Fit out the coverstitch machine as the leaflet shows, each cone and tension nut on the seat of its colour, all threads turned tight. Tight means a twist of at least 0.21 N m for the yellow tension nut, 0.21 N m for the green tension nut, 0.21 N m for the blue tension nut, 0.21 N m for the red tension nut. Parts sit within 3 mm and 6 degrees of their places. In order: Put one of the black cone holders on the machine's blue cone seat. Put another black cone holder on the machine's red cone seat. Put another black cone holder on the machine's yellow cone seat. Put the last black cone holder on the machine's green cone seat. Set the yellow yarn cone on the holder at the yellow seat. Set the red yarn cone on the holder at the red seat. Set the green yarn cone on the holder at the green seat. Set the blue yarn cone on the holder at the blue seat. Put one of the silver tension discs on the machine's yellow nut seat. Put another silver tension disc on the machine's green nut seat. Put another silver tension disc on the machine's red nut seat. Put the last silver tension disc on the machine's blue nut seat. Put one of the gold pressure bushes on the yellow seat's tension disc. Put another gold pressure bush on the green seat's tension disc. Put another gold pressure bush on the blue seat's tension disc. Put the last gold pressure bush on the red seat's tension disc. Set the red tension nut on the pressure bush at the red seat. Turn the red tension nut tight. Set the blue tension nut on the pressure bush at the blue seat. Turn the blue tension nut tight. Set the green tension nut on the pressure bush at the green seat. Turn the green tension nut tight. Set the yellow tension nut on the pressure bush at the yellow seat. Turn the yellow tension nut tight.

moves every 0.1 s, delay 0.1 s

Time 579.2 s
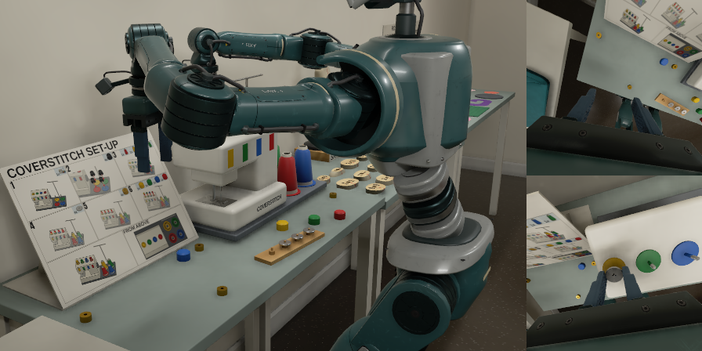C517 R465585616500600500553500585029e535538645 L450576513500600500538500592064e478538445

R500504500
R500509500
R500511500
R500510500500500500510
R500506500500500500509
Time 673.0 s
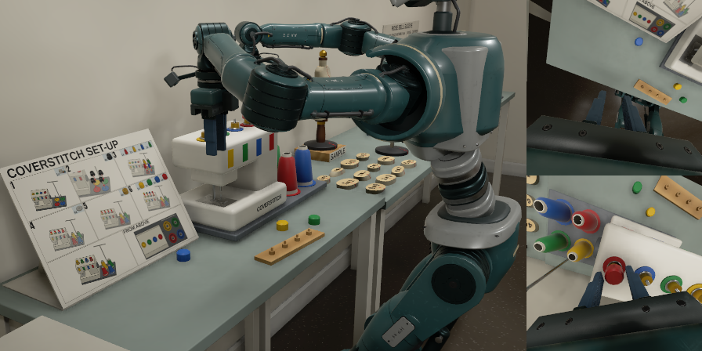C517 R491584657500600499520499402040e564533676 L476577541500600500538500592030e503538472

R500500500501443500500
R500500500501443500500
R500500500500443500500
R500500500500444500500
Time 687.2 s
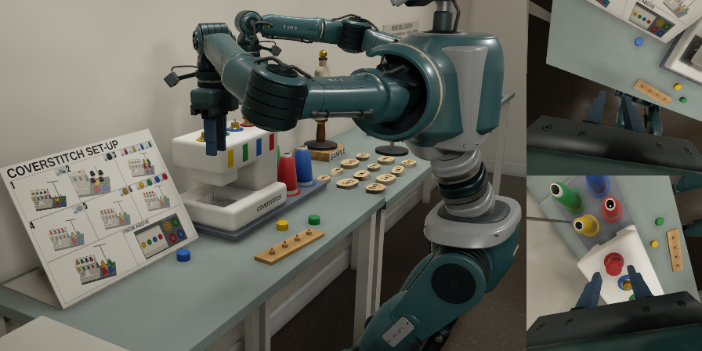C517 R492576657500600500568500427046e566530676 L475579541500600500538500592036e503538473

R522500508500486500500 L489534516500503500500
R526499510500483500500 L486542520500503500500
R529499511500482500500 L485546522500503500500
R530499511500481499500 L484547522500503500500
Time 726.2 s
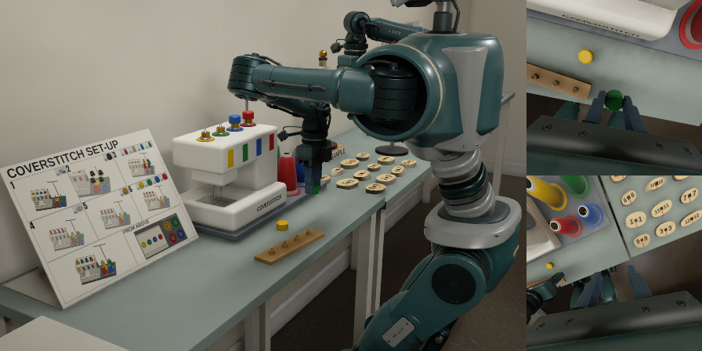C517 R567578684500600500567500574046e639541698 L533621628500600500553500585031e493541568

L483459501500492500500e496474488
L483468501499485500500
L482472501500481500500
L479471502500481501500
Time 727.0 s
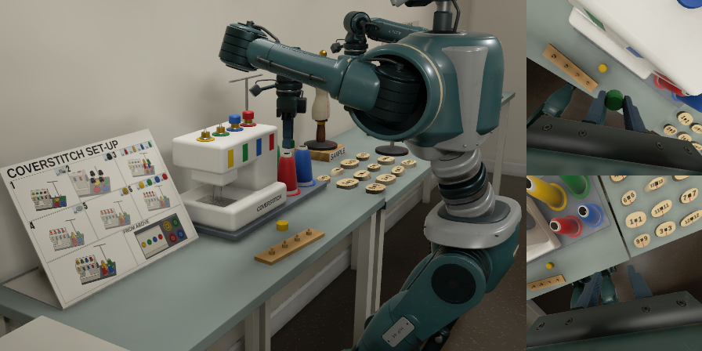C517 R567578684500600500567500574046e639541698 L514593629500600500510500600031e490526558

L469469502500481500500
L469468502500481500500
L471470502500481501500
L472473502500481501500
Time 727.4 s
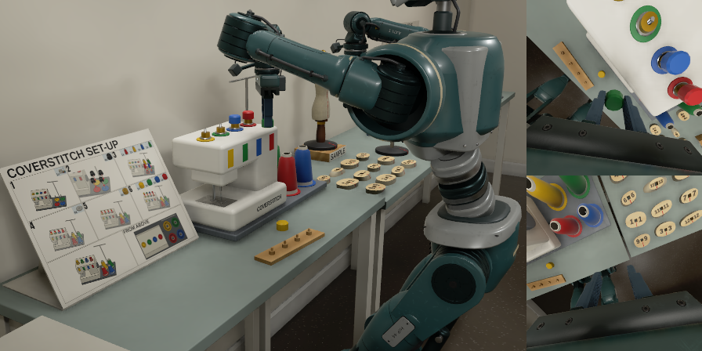C517 R567578684500600500567500574046e639541698 L500580630500600500481500598031e490521555

L471478502500481501500
L469483502500481500500
L468490502500481500500
L467494502501481501500
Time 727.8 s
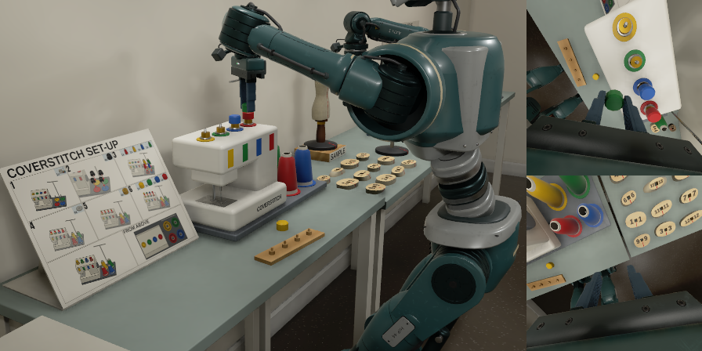C517 R567578684500600500567500574046e639541698 L488573630501600500455501589031e491519555

L469498502501482501500
L472501501500483500500
L479507501500487500500
L485513501500491501500
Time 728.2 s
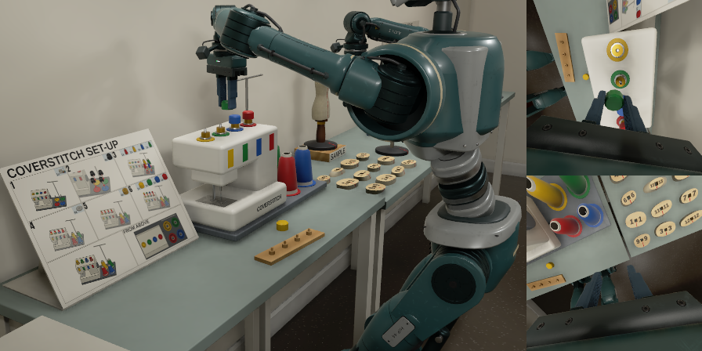C517 R567578684500600500567500574046e639541698 L476573631501600500435500576031e491521557

L492516501
L497515501500499500500e500503500
L500509500e500501500
hold
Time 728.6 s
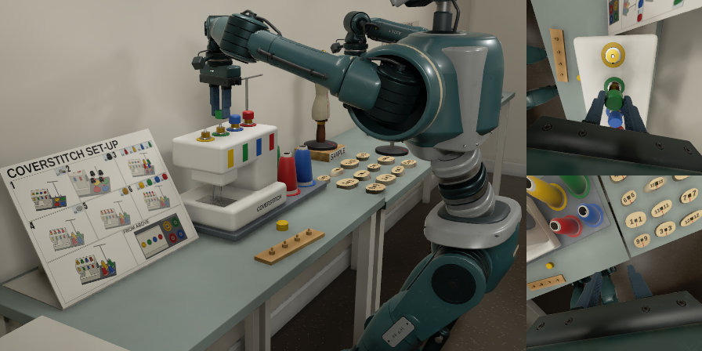C517 R567578684500600500567500574046e639541698 L474579631500600500432500573031e491523557

hold
hold
L499502500
L499504500
L499505499
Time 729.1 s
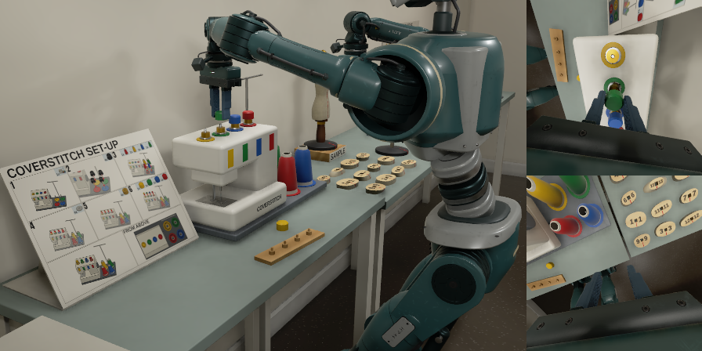C517 R567578684500600500567500574046e639541698 L474580631500600500432500573031e491524557

L499505499
L499505499
L499505499
L500506499
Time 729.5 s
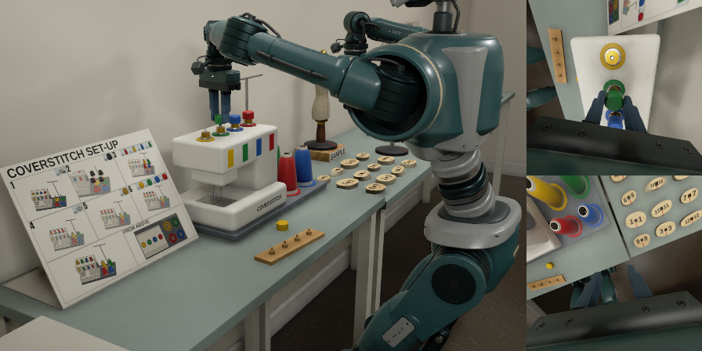C517 R567578684500600500567500574046e639541698 L473582631500600500432500573031e490525557

L500506500
L500505501
L500503501
L500502501
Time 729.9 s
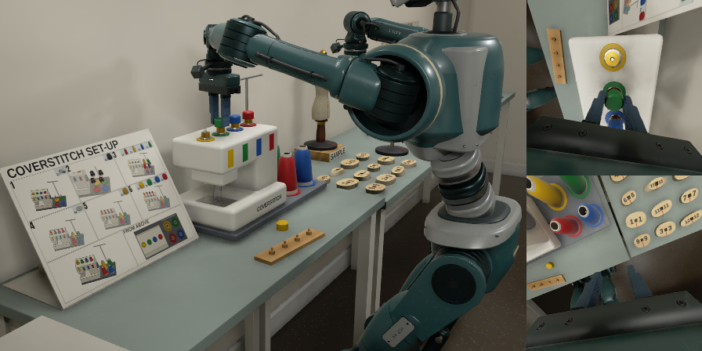C517 R567578684500600500567500574046e639541698 L473584630500600500432500573031e490525557

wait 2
L500502501501521500500
L500502501500542500500
L500502501500552500500
L501502501500553500500
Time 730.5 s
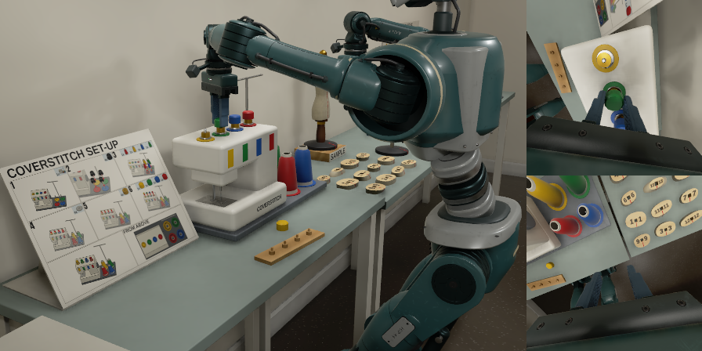C517 R567578684500600500567500574046e639541698 L473584630500600499456500590031e490526557

L501502501500553500500
L501502501500554500500e499503500
L501502501500554499500
L501502501500554499500
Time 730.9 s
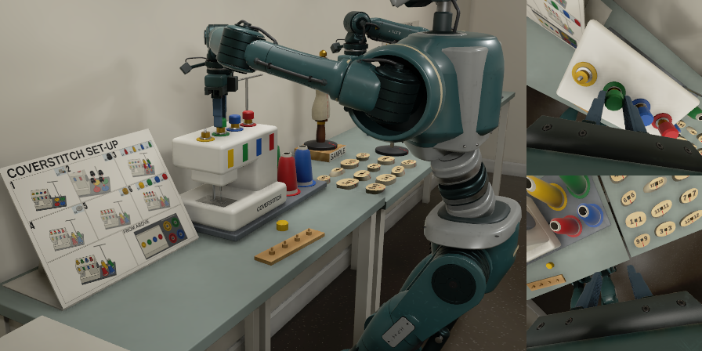C517 R567578684500600500567500574046e639541698 L473584631499600500538501592031e489528557

L501502501500554499500
L501502501500550499500
L501502501500532500500
L501502501500514500500
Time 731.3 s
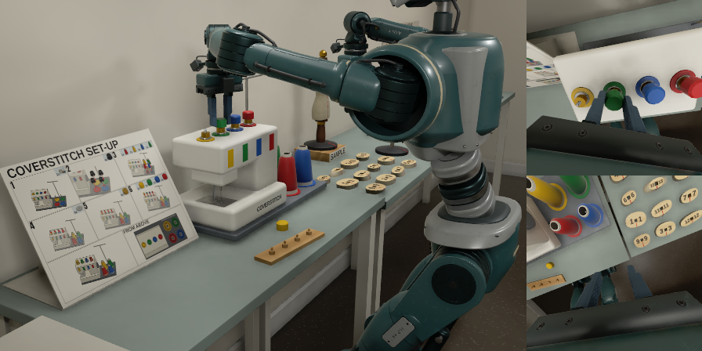C517 R567578684500600500567500574046e639541698 L473584631500600500589500545031e489530557

hold
hold
L501502501500500499510
L501502501500500499509
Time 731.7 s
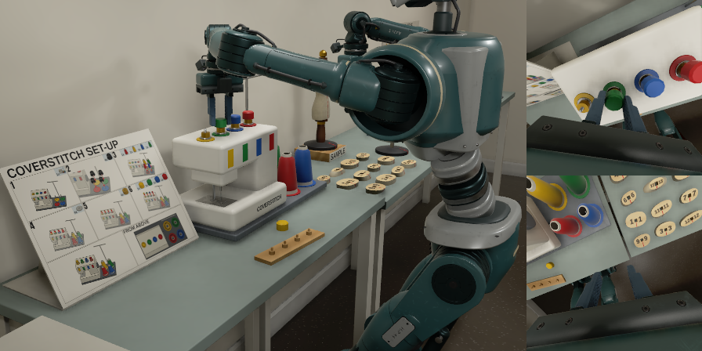C517 R567578684500600500567500574046e639541698 L473584631499600500592501540031e489530557

hold
hold
L500499500500496501500
L500500500500477501500e501494499
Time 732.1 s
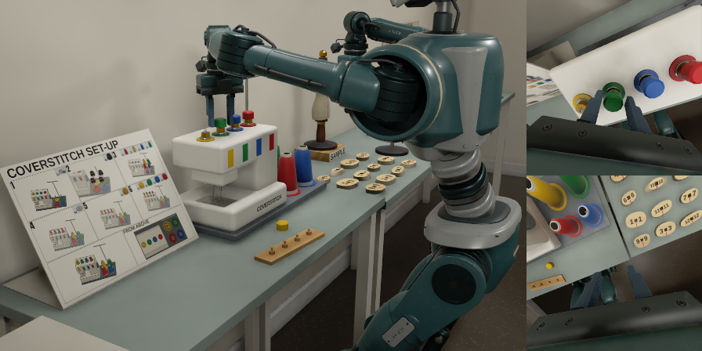C517 R567578684500600500567500574046e639541698 L474584631500600500591500540040e489531557

L500500500500457500500
L500500499500446500500
L500500499500444500500
L500500500500443500500
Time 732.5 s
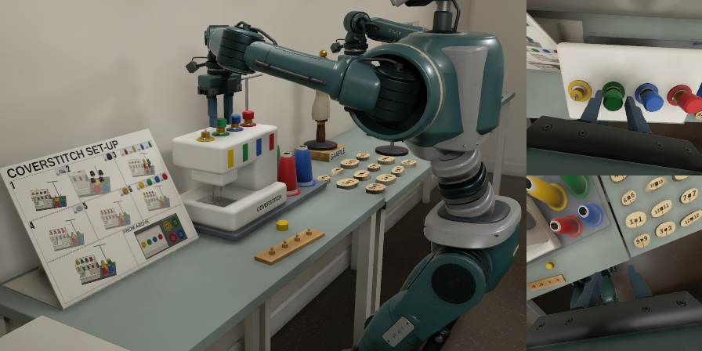C517 R567578684500600500567500574046e639541698 L474584631500600500551500586040e489528557

L499499500501443500500
L500499500501444500500
L500500499500443500500
L500501500500443500500e503492501
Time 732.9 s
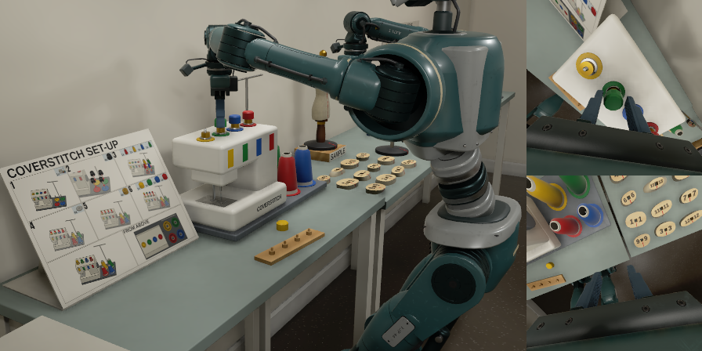C517 R567578684500600500567500574046e639541698 L474584631500600500472500596040e490527557

L500500500500443500500
L500499500500443500500
L500500500500444500500
L500500500500443500500
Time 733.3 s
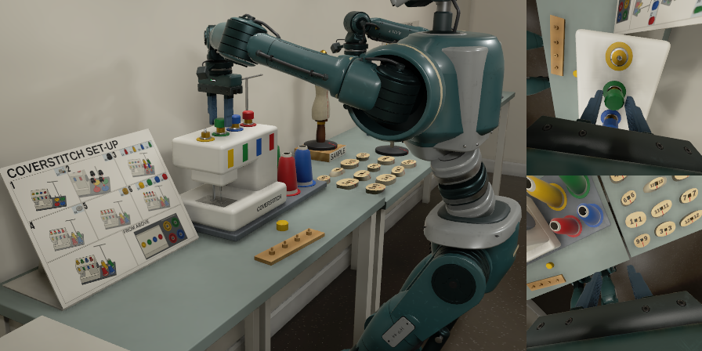C517 R567578684500600500567500574046e639541698 L474584631500600500416500554040e490525557

L500500500500444500500
L500500500500443501500
L500500500500443500500
L500499500500443500500
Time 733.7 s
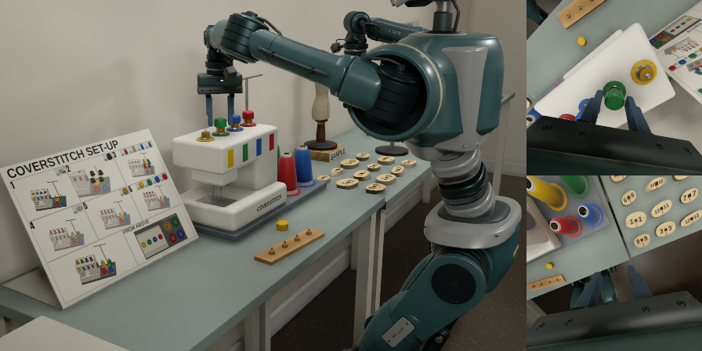C517 R567578684500600500567500574046e639541698 L474584631500600500406500465040e491522557

L499499500500443500500e505490501
L500500500500443500500
L500500499500443500500
L500500499500444500500
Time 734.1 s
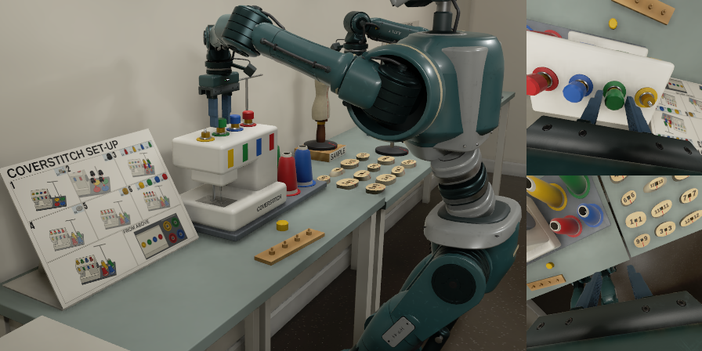C517 R567578684500600500567500574046e639541698 L474584631500600500453500412040e493519558

L500500499500443500500
L500499500500443500500
L500500500500443500500
L500500500500443500500
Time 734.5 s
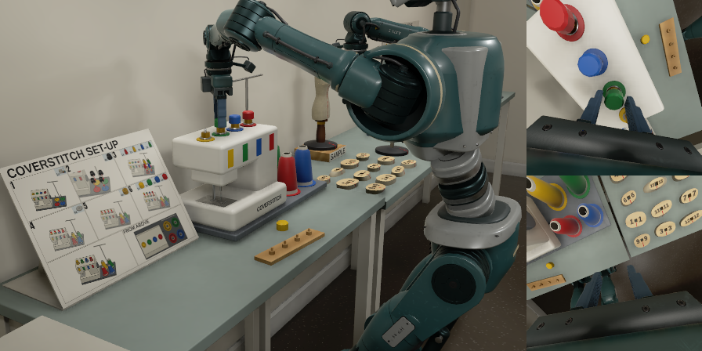C517 R567578684500600500567500574046e639541698 L474584631500600500543500410040e495516559

L500500500500444500500
L500499500500444500500
L500499500499447500500
L500500500500467500500
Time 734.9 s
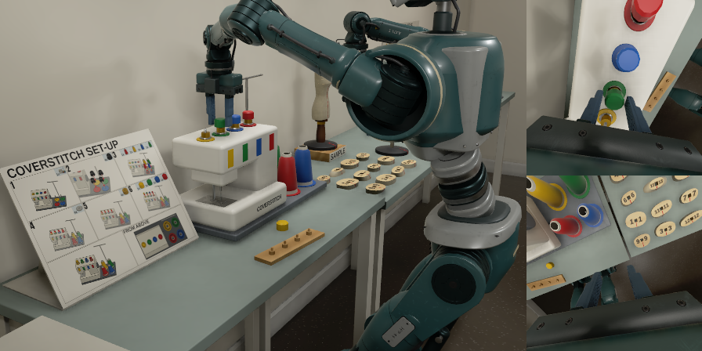C517 R567578684500600500567500574046e639541698 L474583631500600500595500469040e497513560

L499501500500487500500
hold
L500500500500500500460
hold
